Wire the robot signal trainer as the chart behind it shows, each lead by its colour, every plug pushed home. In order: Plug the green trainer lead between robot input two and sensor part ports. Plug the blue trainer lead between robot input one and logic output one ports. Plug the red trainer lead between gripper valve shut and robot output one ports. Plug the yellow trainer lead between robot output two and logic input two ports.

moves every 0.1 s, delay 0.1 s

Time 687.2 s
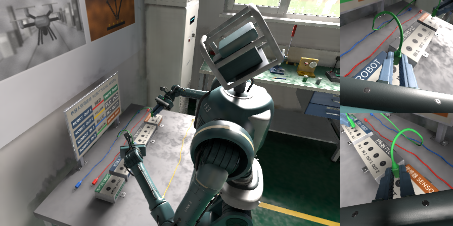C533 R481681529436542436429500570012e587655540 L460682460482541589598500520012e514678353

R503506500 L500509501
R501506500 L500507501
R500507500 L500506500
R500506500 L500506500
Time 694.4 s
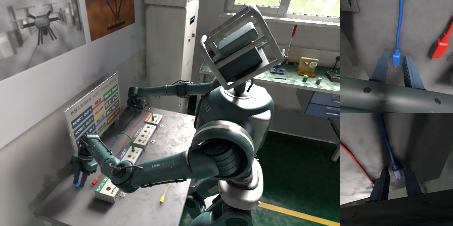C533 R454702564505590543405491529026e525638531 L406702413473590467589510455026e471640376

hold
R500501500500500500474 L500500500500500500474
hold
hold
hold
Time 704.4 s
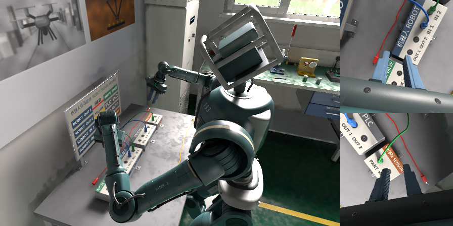C533 R477664539473596494420482557026e563634552 L441664430489597523599513491026e474642354

R492508525515493489500 L484508495482504502500
R492509525515494489500 L484510496482504502500
R492510527515494489500 L483513496481504502500
R492512527515494489500 L483515496481504502500
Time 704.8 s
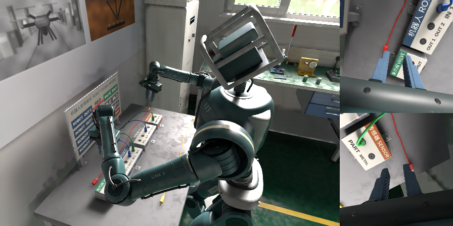C533 R474668550489599513412485545026e552633550 L435669428487599497598512482026e470637364

R491513527515493488500 L483516496481504502500
R492518526516493488500 L484521495481504502500
R493525525516493489500 L485527496481504502500
R495530519513494491500 L489530496484503502500
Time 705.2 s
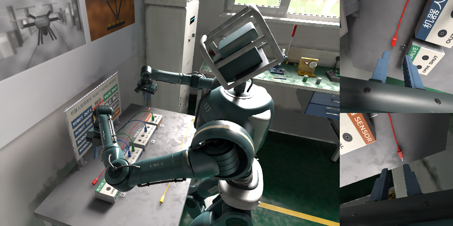C533 R470675561503594534406491533026e543633547 L428678426485594471596508474026e469634375

R497529511509496494500 L493529498489503501500e503503516
R499522504505498497500 L497522499494502501500
R500511501
R500503500501500500500
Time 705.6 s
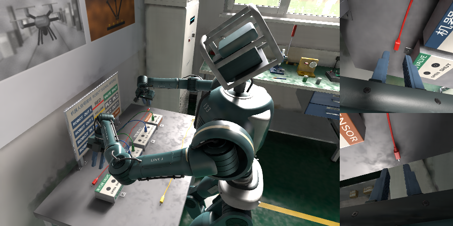C533 R469684564508591542404495529026e540635544 L426686425483590461595506471026e469635380

hold
R500500499
R500504501 L499505498
R500512504 L498511494500499500500
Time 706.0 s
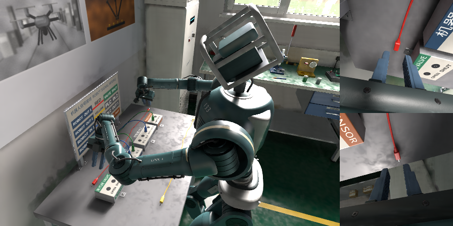C533 R469684564507590542404494529026e540636544 L426686425482590461595506471026e470635380

R499522508 L497520490
R499530511500499500500 L496527487501499499500
R500531511 L495527487501499499500
R501525509 L496522490
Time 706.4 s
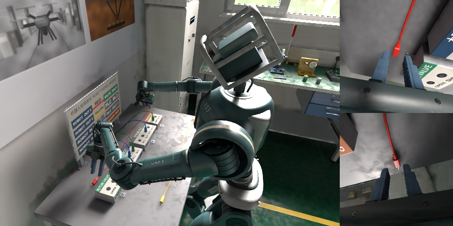C533 R469694567508590542404495529026e540638543 L425695421484591461596505472026e471639378

R501517507 L497516493
R501511506 L498511495
R501507504 L498506497
L500503499
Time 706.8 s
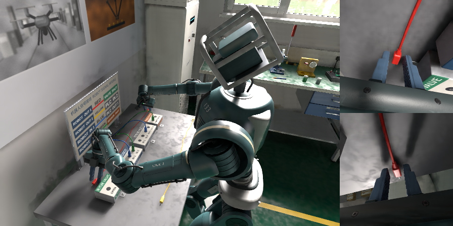C533 R469702570507590542404494529026e539640541 L423702418484591461596505472026e472642377

hold
L500500500
hold
R500500500500500500474 L500500500500500500474
hold
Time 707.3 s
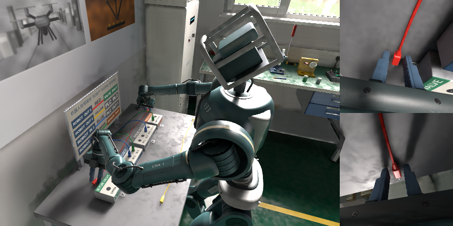C533 R469702570507590542404494529026e540640541 L423702418484591461596505472025e472642377

hold
L500500500
hold
hold
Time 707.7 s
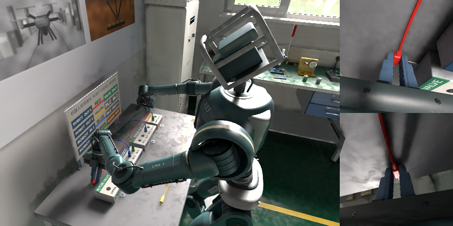C533 R469702570507590542404494529012e540640541 L423702418484591461596505472012e472642376

R500494500 L500494500
R500484500 L500483500
R500475500 L500475500e494488495
R500473499 L500473500
R500479500 L500479500
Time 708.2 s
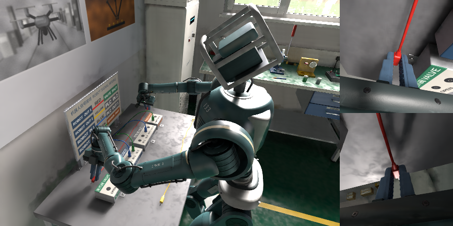C533 R469694570507590542404494528012e541637544 L423695418484591461596506472012e470638375

R500490501
R500497500 L500498500
hold
hold
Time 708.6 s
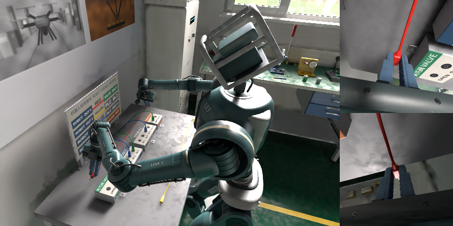C533 R469690570507590542404494528012e541636544 L423691418484591461596505472012e470637374

hold
R499490498 L500498500502499500500
R499477495 L501495500505499500500
R499461492 L503493499508498500500
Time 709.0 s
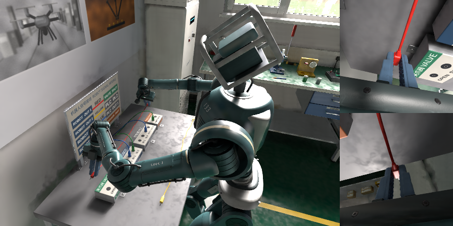C533 R469688570507590542404494528012e541636544 L423690418484591463596506473012e470637374

R499452490499501500500 L504492500510498499500
R499447489 L504491500511498499500
R498447487e494474505 L504491500511498499500
R497449484e493467505 L504492500511497499500
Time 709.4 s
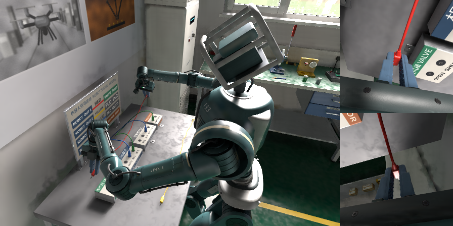C533 R469665565507591542404494529012e539627547 L425686418486596478597509477012e470638365

R496451478499501501500e492463504 L504492500511497499500
R493460468497501502500e490468500 L504492500511498499500
R490470459495501502500e487472496 L505493500511498499500
R488482451494502503500e484475493 L505494500512498499500
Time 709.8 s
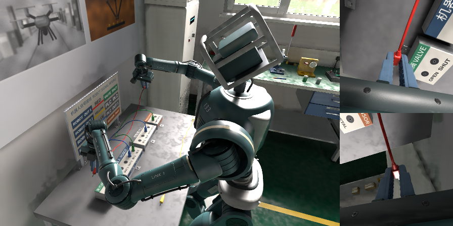C533 R467649554506592540405493529012e537616548 L427683418487599491598511482012e471639360

R486491447494502504500e484477492 L505494499512498499500
R486497446494502504500e484478490 L504493499511497499500e503502489
R486498445494502504500e483478487 L505494500511497499500e506502483
R486499445493502504500e481482485 L505494500511498499500
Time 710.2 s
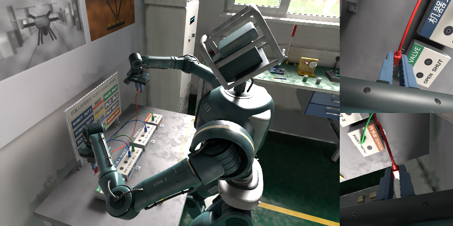C533 R461646530502595531406491533012e528603543 L429680418488599509598513488012e474641351

R486499445493502504500 L505495499511498499500
R486499445493501504500 L505495499511498499500
R486499445494501504500 L505495500512498499500
R486499445494502504500 L505494499512498499500
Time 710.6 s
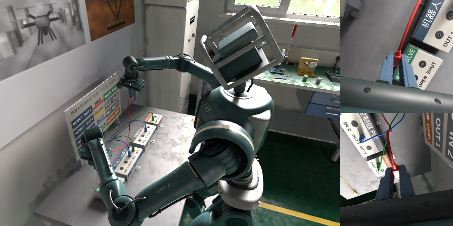C533 R456645510498597523407489536012e522601537 L431678418489597523599513492012e477642346

R486499445493502504500 L505495499511497499500
R487500445493502505500 L505495499511497499500
R487501445492502506500 L505495499511498499500
R489503446489503507500 L506495499511498499500
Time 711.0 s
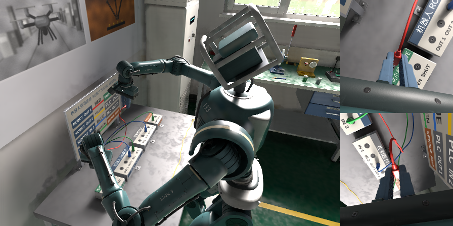C533 R450645484491599513410487541012e511603525 L433675417489591539599513499012e482645337

R492506448485504509500 L506496499512498499500
R495508454484505510500 L506496499512498499500
R497509460484505510500 L506495499511498499500
R498509465484504510500 L505495498511497499500
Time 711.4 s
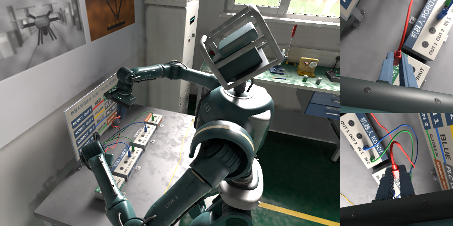C533 R448648464479598493415485550012e509608523 L436674417488584554599511504012e487647331

R498509468484504511500e505525505 L506496498511497499500
R499509471484505511500 L506496498511498499500
R500510472484505510500 L506496498512498499500
R501509473484505510500 L506497498512498499500
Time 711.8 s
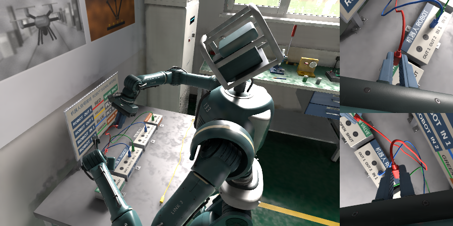C533 R447651453465591476420485558012e511616524 L438672416488575564599509508012e492648327

R501508473484504510500 L507497498511498499500
R501509473484504510500 L507497497511498499500
R501510474485505510500 L507498497511497499500
R502513475485505510500 L507499496512497499500
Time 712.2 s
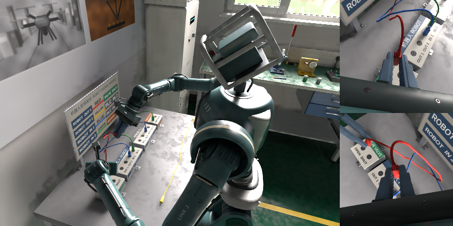C533 R448655442451577459426489567012e514626526 L440671415486564575599506513012e499650322

R503516477485504510500 L507500497512498499500
R504520482486504509500 L507502497511498499500e517503490
R504523487488503508500 L506505497511498499500
R505526492490503507500 L506509496510498500500
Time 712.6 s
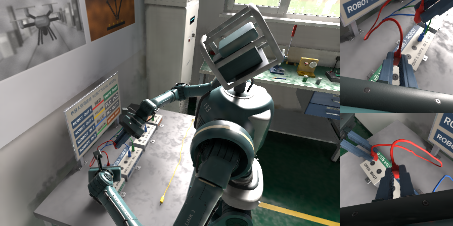C533 R449662433439560449432494573012e519639525 L443671414484551584598503517012e506651317

R505527495491502506500 L505512497509498500500
R506527497492502505500 L503515499506498499500
R505527498493502505500 L501516500504499499500
R504522498494502504500e518520496 L501513500502500500500
